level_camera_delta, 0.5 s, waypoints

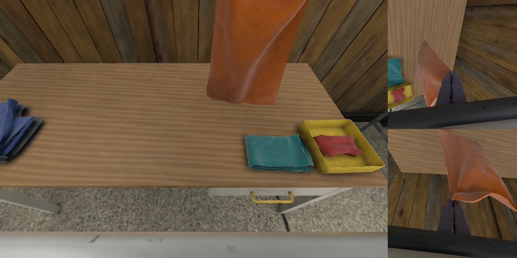R 262 64 439, -13 68 73, -99 -15 -3, 5. L 38 63 455, 23 78 59, -30 -51 80, 3. Base. Head 0 55. Camera 1352, 0 81 58, 100 0 0

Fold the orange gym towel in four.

R445507522494500508498 L438507509501514516499 B500500500
